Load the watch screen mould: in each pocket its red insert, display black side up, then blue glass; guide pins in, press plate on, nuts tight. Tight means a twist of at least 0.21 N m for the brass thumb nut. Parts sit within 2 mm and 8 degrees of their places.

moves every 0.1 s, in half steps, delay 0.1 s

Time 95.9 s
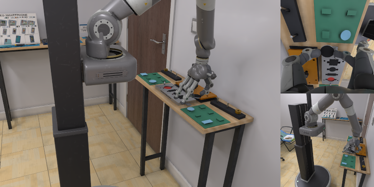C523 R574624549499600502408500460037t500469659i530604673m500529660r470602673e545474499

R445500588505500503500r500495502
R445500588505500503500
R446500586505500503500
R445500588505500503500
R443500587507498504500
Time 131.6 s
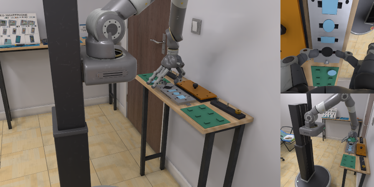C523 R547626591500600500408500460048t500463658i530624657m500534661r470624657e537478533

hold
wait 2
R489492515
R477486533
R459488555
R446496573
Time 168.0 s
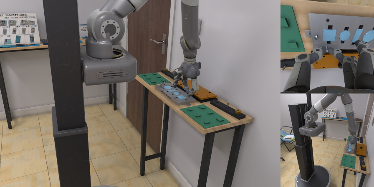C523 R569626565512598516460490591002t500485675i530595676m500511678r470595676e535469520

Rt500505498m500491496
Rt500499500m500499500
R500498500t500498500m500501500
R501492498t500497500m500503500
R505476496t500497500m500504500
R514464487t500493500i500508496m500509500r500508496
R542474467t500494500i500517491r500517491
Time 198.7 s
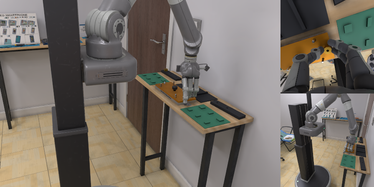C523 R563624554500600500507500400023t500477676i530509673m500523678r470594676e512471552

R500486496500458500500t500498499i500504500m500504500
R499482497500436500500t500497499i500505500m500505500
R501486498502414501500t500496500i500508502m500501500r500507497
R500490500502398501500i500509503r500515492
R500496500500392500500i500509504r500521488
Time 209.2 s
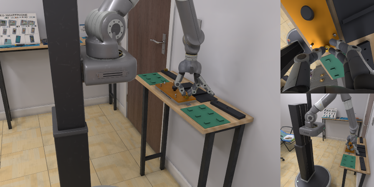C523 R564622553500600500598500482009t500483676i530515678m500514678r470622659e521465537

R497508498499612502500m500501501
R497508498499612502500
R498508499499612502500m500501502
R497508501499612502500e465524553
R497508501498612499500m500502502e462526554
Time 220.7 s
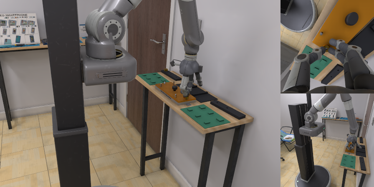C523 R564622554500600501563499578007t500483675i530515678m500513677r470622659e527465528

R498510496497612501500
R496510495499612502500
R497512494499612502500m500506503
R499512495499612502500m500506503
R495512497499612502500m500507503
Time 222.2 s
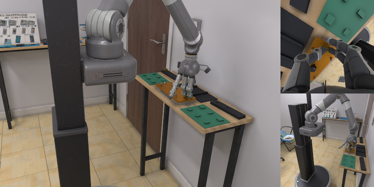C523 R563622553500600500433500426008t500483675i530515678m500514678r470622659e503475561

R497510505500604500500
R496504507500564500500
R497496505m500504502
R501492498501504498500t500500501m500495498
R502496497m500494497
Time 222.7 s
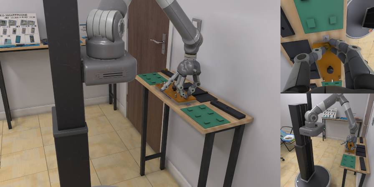C523 R563622553500600500403500478015t500483675i530515678m500522681r470622659e497481568

R500500500
Rm500497499
R500500500500492500500t500496500i500504500m500502500
R500500500500452500500t500491500i500509500m500507500
R499500502500410500500
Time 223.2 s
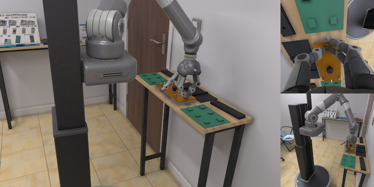C523 R563622553500600500404500471012t500482676i530516678m500517679r470622659e497481568

R497500501500394500500
R496498500500390500500
R494498499499390502500
R495500497499390502500
R496500495502390501500
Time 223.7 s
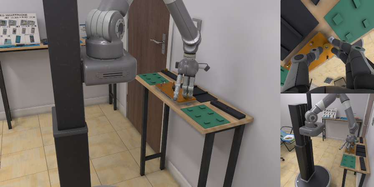C523 R562622553500600499476499403026t500474676i530523678m500523679r470622659e505472558

R498500492502392501500
R501500491500392500500
R501500491500390500500
R503500490500390500500
R508500491500392500500
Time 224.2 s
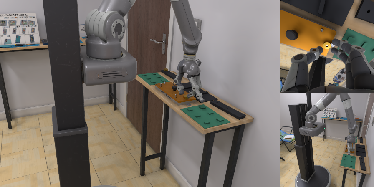C523 R562622551500600500573500432026t500474676i530523678m500523679r470622659e514466545

R508500493499392502500
R511500497499392502500
R511502502502390501500
R510506503502398501500
R508512502502440497500
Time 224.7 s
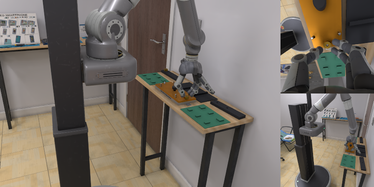C523 R564622550500600500595500530026t500474676i530523678m500523679r470622659e523465533

R502518501503480495500
R497516498502498497500
R499510497
hold
R500502500
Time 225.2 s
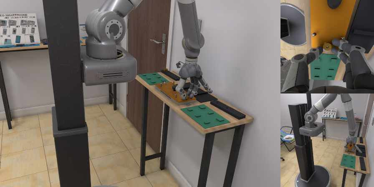C523 R565626550503600502588497547026t500474676i530523678m500523679r470622659e527466531

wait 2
Rt500505500i500494500m500494500r500503497
hold
Rt500505500m500494500
Rt500505500i500494500r500503497
Rt500505500i500494500m500499499
Rt500501500i500494500
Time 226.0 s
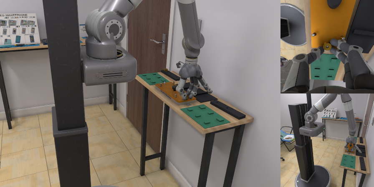C523 R565626550502600502588497547017t500478676i530517678m500519679r470621660e527466531

Ri500498500
Rt500511495i500491496m500489496r500502498
Rt500522490i500484492m500481493r500499501
Rt500531484i500477488m500475489r500495504
R499500502501504498500t500529486m500477490r500493505
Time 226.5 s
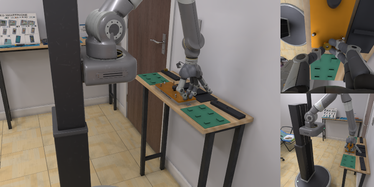C523 R565626550503600502589497546011t500482675i530513677m500515677r470619662e527467531

R499500502501510498500r500492506
R499500502500522500500t500526487m500479491r500492506
R497500501500538500500t500526487r500492505
R495500501500548500500r500495503
R495500501500552500500
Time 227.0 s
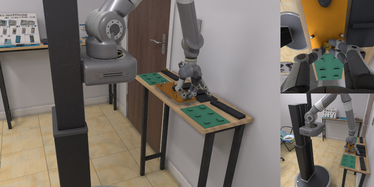C523 R564626550503600501596497526008t500483674i530512677m500514677r470607671e525467533

R495500501500554500500r500496502
R496500502500554500500
R496500502500554500500r500495503
R495500504500554500500r500495502
R495500504498554499500
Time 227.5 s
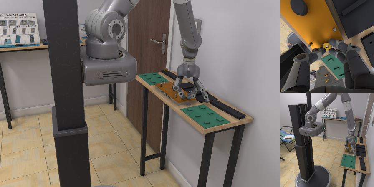C523 R562626550503600499597497477008t500483674i530512677m500514677r470602673e521467539

R497500505498554499500
R497500505500554500500r500496502
R498500503501554498500
R500500504501554498500
R499500506500554500500e477510533
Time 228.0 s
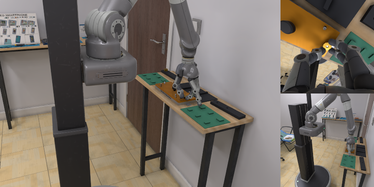C523 R561626551503600498574497433007t500483674i530512677m500514677r470596676e516468546

R499500506500554500500
R500500504500556500500
R501500505500544500500
R503500502498522499500
hold
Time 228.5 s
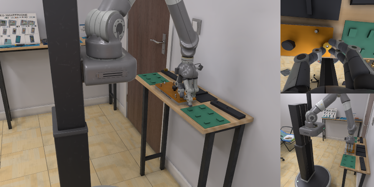C523 R560626552501600497541497409007t500483674i530512677m500514677r470595676e511471553

R504500500
hold
hold
hold
R504500500501506498500
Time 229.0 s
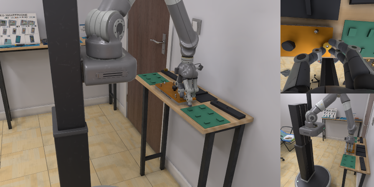C523 R560626552501600496540496409007t500483674i530512677m500514677r470595676e510471553

Rt500513494i500489495m500490496
Rt500499500i500499500m500499500
R504500500500504500500t500498500i500501500m500501500
Rt500498500i500503500m500502500
Rt500497500i500504500m500503500
Rt500491500i500511500m500509500r500508496
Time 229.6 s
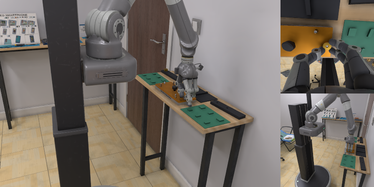C523 R560626552501600497540497408011t500481675i530514677m500516678r470595676e510471553

Rt500483501i500518500m500514500r500517491
Rt500481501i500517500r500517490
Rt500483501i500509500r500516489
Rt500486501i500502500r500512491
Ri500498501r500512491
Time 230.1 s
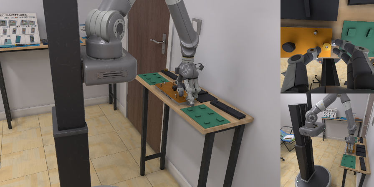C523 R560626552501600497538497408040t500466675i530532677m500529678r470612667e510471553

R499500502t500494501
R500498500t500497501r500505496
R498492499t500500501
R498486499t500504501
R500480500t500508500
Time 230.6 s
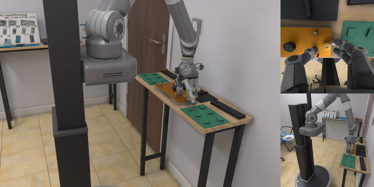C523 R560625552501600497538497408049t500458676i530530678m500530678r470625657e510470553

R500470500t500508500
R501460498
R499448509500496500500t500504500
R496436528500486500500
R493446549500470500500
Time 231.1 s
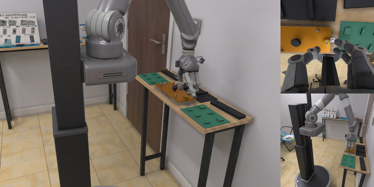C523 R560615552502600497539497408041t500466676i530530678m500530678r470624658e504464551

R489472567499450502500
R488494576499438502500
R488500581502436501500
R488500581502436501500
R487500578502436501500
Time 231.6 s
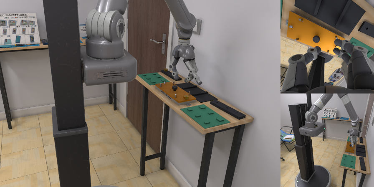C523 R557608571502600498577497436040t500467676i530530678m500530678r470624658e498461550

R487500578501436498500
R487500578501438498500
R486500580503438499500
R489500579503436499500
R489500579501436498500
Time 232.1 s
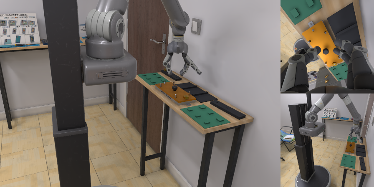C523 R554608593503600500600497493040t500467676i530530678m500530678r470624658e499465554

R486500580499438497500
R486500580499438497500
R487500578501436498500
R490500577501436498500
R492500578501438498500
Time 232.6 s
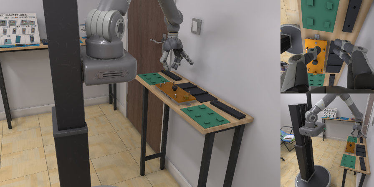C523 R550608615504600502585495553040t500467676i530530678m500530678r470624658e501471559

R492500581500438496500
R492500581500436496500
R493500579500436496500
R498500580500436496500
R500500581500436496500
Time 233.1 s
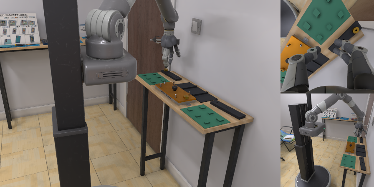C523 R548608638506600504538494592040t500467676i530530678m500530678r470624658e505481565

R501500579500438496500
R502500580500438496500
R502500580499436495500
R503510575499442495500
R504526569500452496500
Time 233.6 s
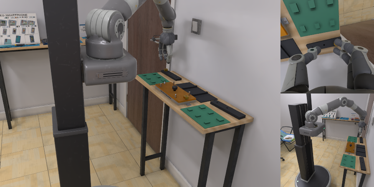C523 R549608660506600506478496597040t500467676i530530678m500530678r470624658e508499573

R506540550502468497500
R505550524
R504546509503498499500
R502534504
R502522501
